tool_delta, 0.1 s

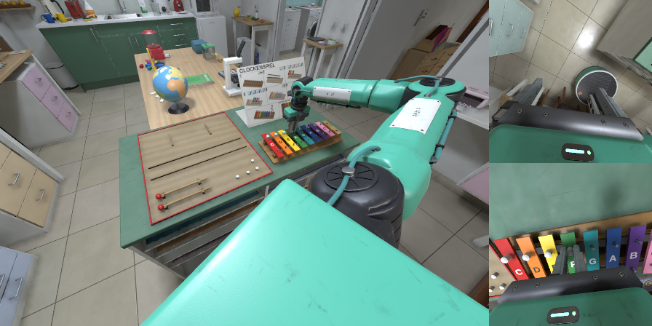R 235 510 676, 1 100 0, 92 -1 40, 13. L -590 258 -132, 0 100 0, 69 0 72, 110. Base. Head -46 48. Camera 576, 0 75 67, 100 0 0

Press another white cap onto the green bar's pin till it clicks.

R499500505500500500487 L500500500500500500500
